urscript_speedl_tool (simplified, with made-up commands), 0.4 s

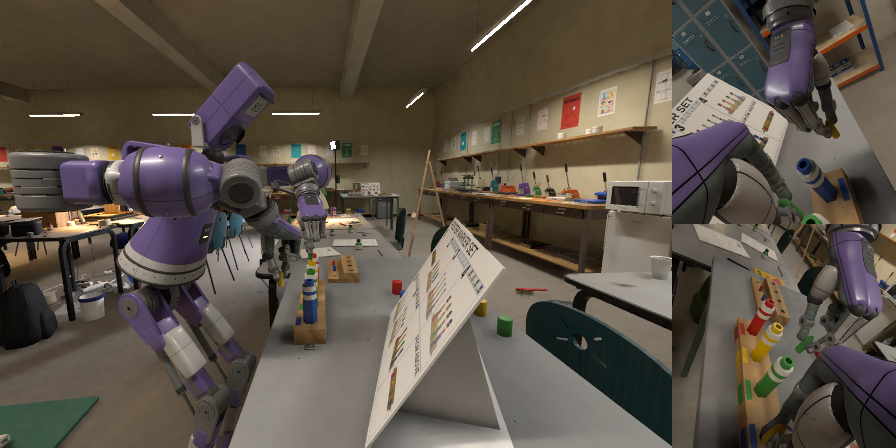R -122 199 623, 0 100 0, 53 0 85, 1, tips 15 35 124, 16 57 126, 7 44 66, -10 41 59. L -69 172 733, 2 100 -4, -31 5 95, 0, tips 15 -37 124, 16 -60 125, 6 -44 67, -10 -41 60. Base. Camera 1181, 0 15 99, 100 1 0

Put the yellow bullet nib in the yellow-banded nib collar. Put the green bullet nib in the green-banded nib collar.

right: speedl(in_tool([0.000, 0.000, 0.000, 0.00, 0.00, 0.00]), a=5)
right: rq_move(255)
right: set_thumb([0.000, 0.000, 0.000])
right: set_index([0.000, 0.000, 0.000])
right: set_middle([0.000, 0.000, 0.000])
right: set_ring([0.000, 0.000, 0.000])
left: speedl(in_tool([0.000, 0.002, 0.018, 0.05, 0.03, 0.00]), a=5)
left: rq_move(254)
left: set_thumb([0.000, 0.000, 0.000])
left: set_index([0.000, 0.000, 0.000])
left: set_middle([0.000, 0.000, 0.000])
left: set_ring([0.000, 0.000, 0.000])
set_base([0.000, 0.000, 0.000])
